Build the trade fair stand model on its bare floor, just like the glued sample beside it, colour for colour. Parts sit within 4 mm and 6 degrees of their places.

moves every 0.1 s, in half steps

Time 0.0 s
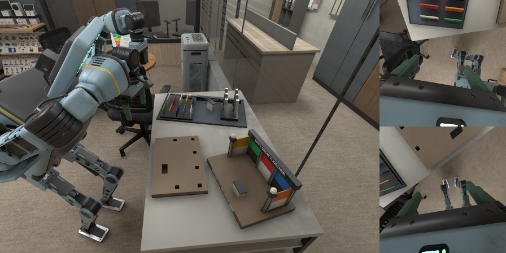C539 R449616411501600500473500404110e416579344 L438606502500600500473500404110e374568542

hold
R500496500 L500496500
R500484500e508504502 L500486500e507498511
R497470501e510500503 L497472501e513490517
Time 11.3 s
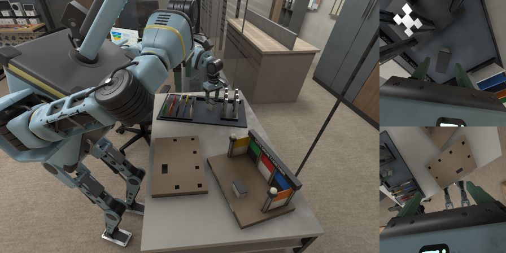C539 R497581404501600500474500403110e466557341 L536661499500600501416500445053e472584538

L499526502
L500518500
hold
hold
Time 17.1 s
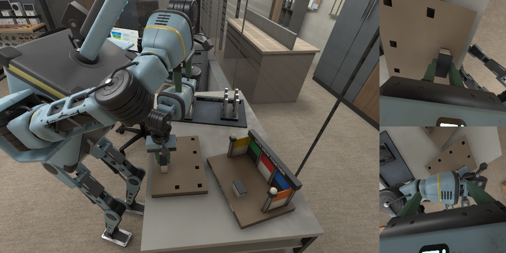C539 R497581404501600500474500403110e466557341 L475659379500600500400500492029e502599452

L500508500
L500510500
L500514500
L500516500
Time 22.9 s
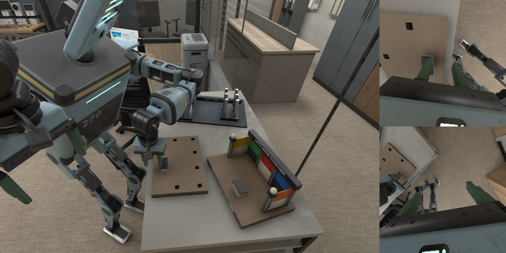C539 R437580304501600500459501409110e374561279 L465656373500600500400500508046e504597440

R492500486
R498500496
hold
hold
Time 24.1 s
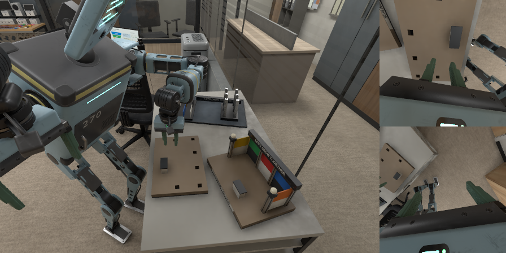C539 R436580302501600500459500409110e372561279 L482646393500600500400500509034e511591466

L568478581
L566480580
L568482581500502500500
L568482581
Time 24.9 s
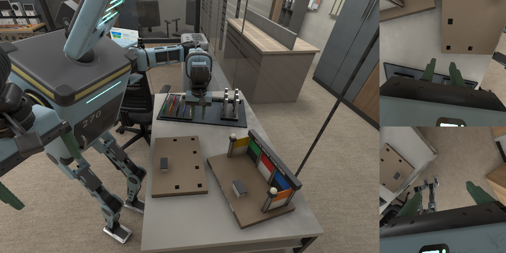C539 R436580302501600500459500409110e372561279 L514638431500600500401500511034e504587506

L568488581
L569486579
L570488582500502500500
L570490582
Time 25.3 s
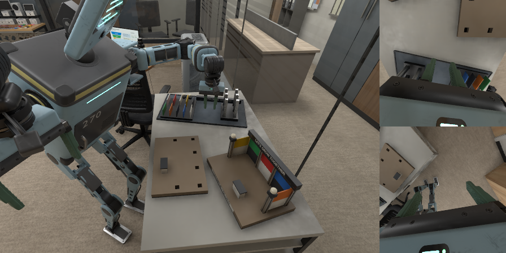C539 R436580302501600500459500409110e372561279 L529635448499600500401499513034e498587518

L570494582e479494531
L569496579501502498500e483492525
L567496578e486496520
L564498576e490500513
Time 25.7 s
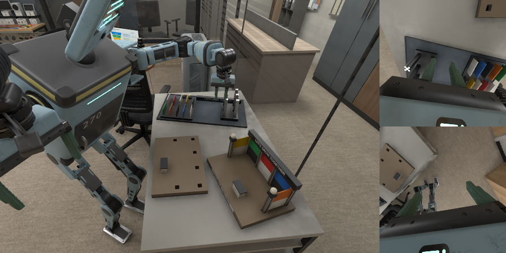C539 R436580302501600500459500409110e372562279 L544635465499600501401499514034e494586524

L554504565e492500509
L543510552
L529514534
L517512518
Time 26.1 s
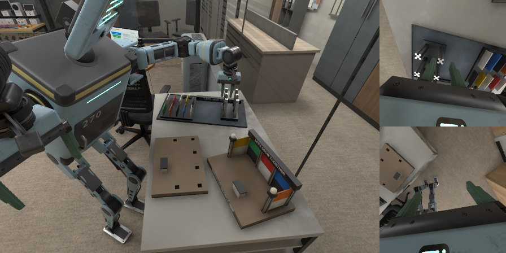C539 R436580302501600500459500409110e372561279 L552637475499600501401499514034e493587525

L509508508
hold
hold
L498500499500502500500
hold
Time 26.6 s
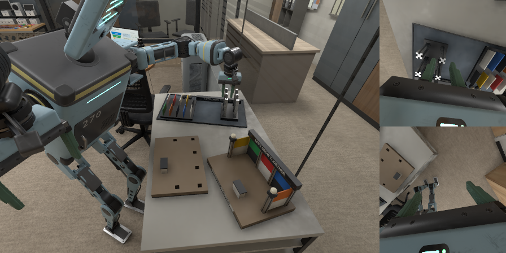C539 R436580302501600500459500409110e372561279 L553637476500600501401499514034e493587525

hold
L500516500
L503532499
L503546499
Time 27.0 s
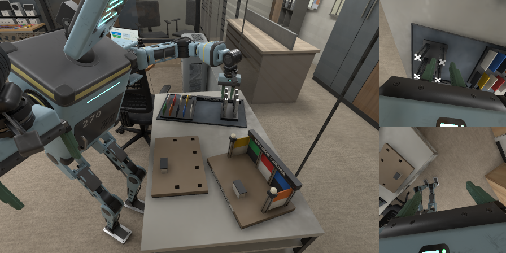C539 R436580302501600500459500409110e372561279 L553641476499600501401499515034e493588525

L500550500
L499544502
L500530500
L500516500
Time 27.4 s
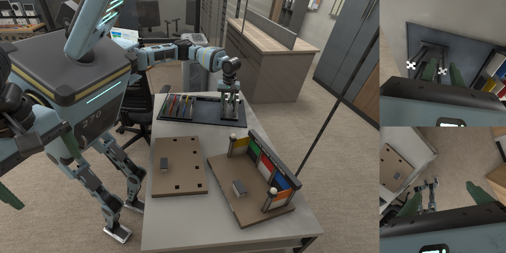C539 R436580302501600500459500409110e372561279 L553649476499600501401499515034e493591525

hold
hold
L500498500500498500466
hold
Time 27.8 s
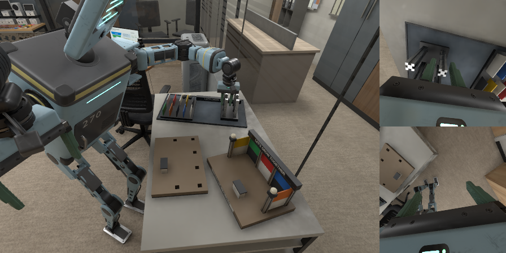C539 R436580302501600500459500409110e372561279 L553650476499600501401499514029e493591525

hold
hold
hold
hold
L500486500
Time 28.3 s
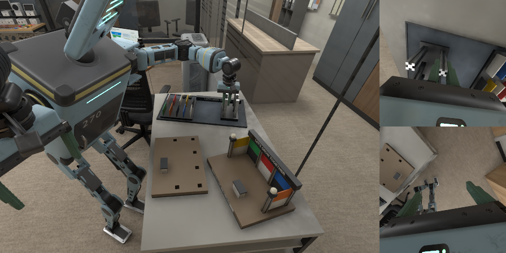C539 R436580302501600500459500409110e372561279 L553650476499600501401499514016e493591525

L499470497
L495462492
L490464482
L478470459499498502500
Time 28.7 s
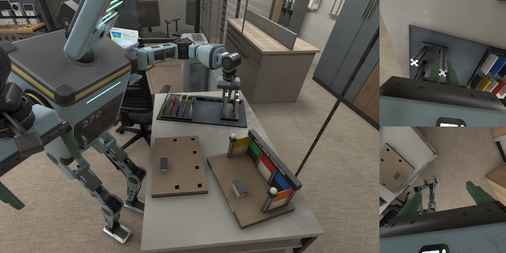C539 R436580302501600500459500409110e372561279 L551643473500600501401499514016e493589525

L467476438499496502500e511488486
L458482419500496500500e515488479
L453484408500496500500e520492470
L449488406500496500500e525496462
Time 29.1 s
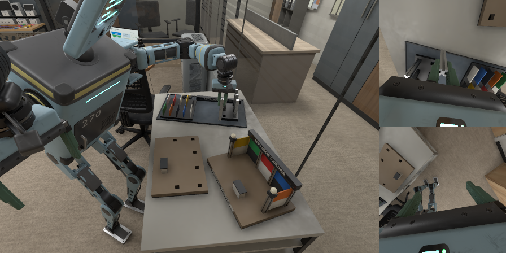C539 R436580302501600500459500409110e372561279 L542639455500600501401500511016e497587520

L449490406500494500500e528498458
L449492406500494500500e529498452
L450494405499496502500e531498441
R500498500 L451494403499496502500e530496434
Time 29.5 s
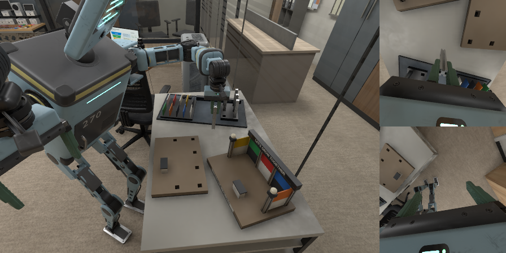C539 R436580302501600500459500409110e372561279 L531637435500600501400500507016e503587509

L450498405500494500500e529498429
L449496406500494500500e525498431
L449498406500496500500e523498423
L449500406500496500500e520498416
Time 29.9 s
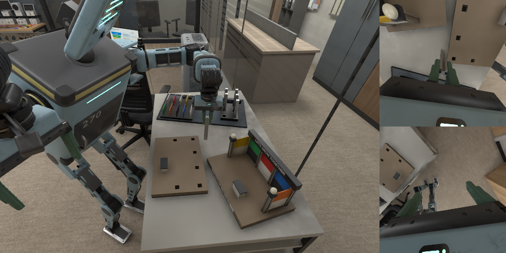C539 R436580302501600500459500409110e372561279 L521637417500600501400500503016e509586493

L450500405498494499500e516498412
L450500405498494499500e511498408
L450500405500496500500e505498410
L450502405500496500500e500500404
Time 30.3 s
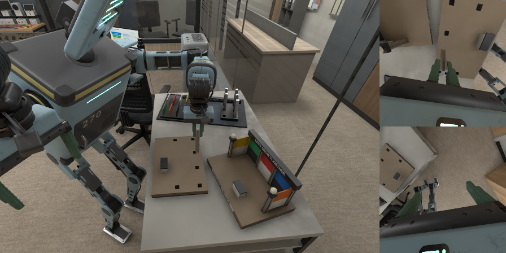C539 R436580302501600500459500409110e372561279 L509637394500600501400500499016e511585473

L450506405500494500500e494502405
L452506406498494499500e489502407
L452508406498496499500e482502403
L453510408500496500500e476502408
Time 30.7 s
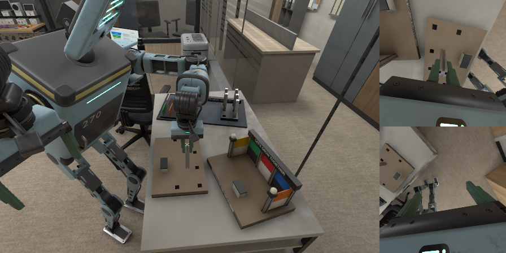C539 R436580302501600500459500409110e372561279 L500638376501600501400501495016e509586452

L454512414500494500500e471504412
L461514425e472506427
L470516442498498499500
L481516463498498499500
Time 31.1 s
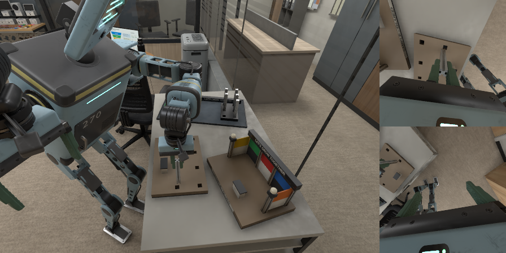C539 R436580302501600500459500409110e372561279 L490642358501600501400501492016e503587436

L489516479
L496510491
hold
L500500500
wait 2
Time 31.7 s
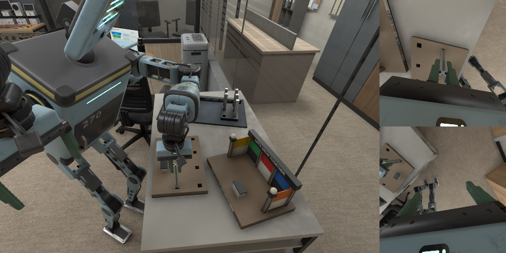C539 R436580302501600500459500409110e372561279 L489644357501600501400501492016e501589433

L501504503499500502500
L500510504
L501512503499500502500
L500508500
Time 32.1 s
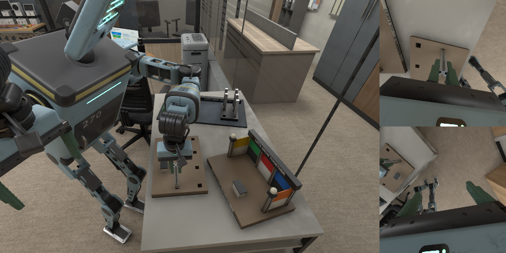C539 R436580302501600500459500409110e372561279 L489645357500600500400500492016e502590434

L500508500
L500510500
L500514500
L500516500
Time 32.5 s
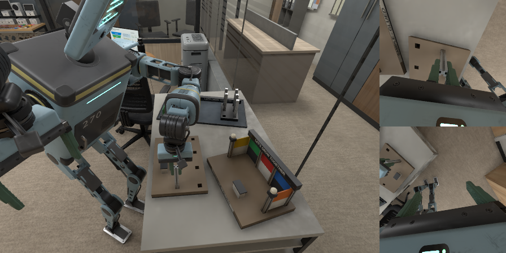C539 R436580302501600500459500409110e372561279 L489648357500600500400500492016e502591434

L500518500
L500516500
hold
hold
